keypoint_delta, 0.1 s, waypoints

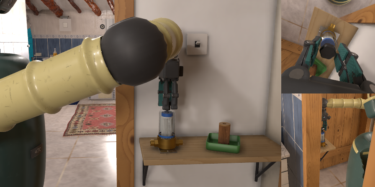R 95 207 946, 0 100 0, -19 0 98, 46. Camera 1194, 0 18 98, 100 0 0

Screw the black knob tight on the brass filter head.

R499501500503500544499500458
